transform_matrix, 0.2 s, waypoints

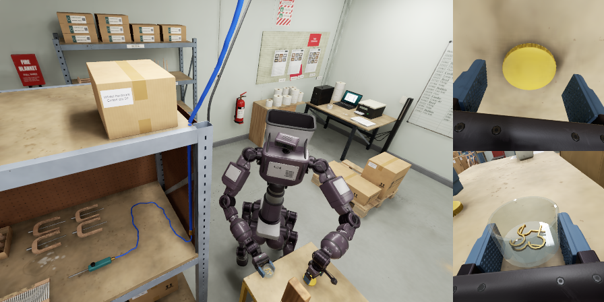R 657 1 798, 75 66 -1, 66 -75 -1, 66. L 634 256 826, 0 0 -100, 67 -74 0, 94. Camera 1471 -147 2113, -83 -16 -54, -23 97 6
right matrix: 0.014 0.662 0.750 0.657 0.000 -0.750 0.662 0.001 1.000 -0.010 -0.011 0.798; gripper: 0.066
left matrix: 0.740 0.672 0.005 0.634 0.672 -0.740 0.001 0.256 0.004 0.003 -1.000 0.826; gripper: 0.094

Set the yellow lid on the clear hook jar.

right matrix: 0.022 0.664 0.747 0.656 0.010 -0.748 0.664 0.001 1.000 -0.007 -0.023 0.798; gripper: 0.050
left matrix: 0.742 0.671 0.008 0.630 0.671 -0.742 0.001 0.252 0.006 0.005 -1.000 0.809
